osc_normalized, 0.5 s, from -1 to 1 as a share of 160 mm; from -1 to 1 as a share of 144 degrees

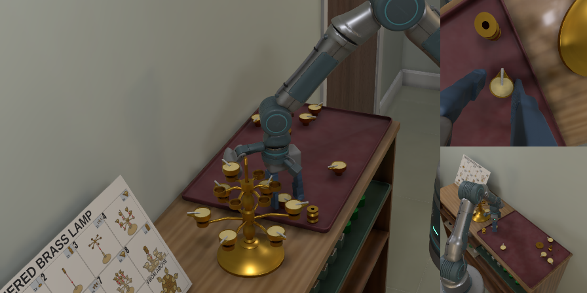R 579 69 879, 1 0 -100, 90 43 1, 51. Base. Camera 515 1593 1961, 11 -85 -51, -99 -9 -6

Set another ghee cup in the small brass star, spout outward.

[0.001, -0.001, 0.002, 0.000, 0.000, 0.000, 0.73, 0.000, 0.000, 0.000]
